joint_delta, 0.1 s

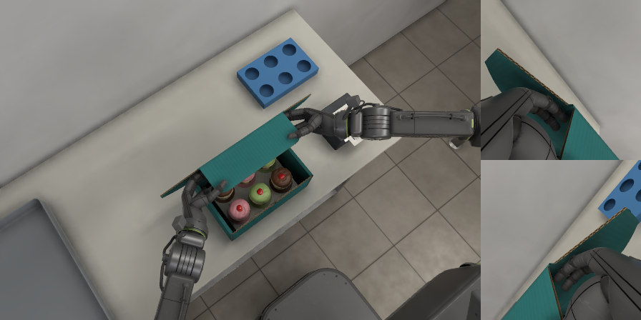R joints 57 60 -73 112 53 -16 137, 554 -107 266, 22 97 -2, 80 -19 -57, 49, tips 13 5 104, 21 68 105, 5 66 106, -8 34 56, -18 33 50. L joints 51 58 -65 112 56 -20 132, 555 101 266, 22 -97 -2, -80 -19 57, 50, tips 12 -4 104, 21 -68 105, 5 -67 105, -8 -34 55, -18 -33 50. Torso joints 862. Base. Camera 309 212 1139, 26 -20 -94, -59 -80 1

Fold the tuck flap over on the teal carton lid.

R330454661500240499565501t497501500i500503500m500498500r500501499l500500500 L365455619502254511557495t500493500i499502500m500504499r500500500l500500500 B500500500
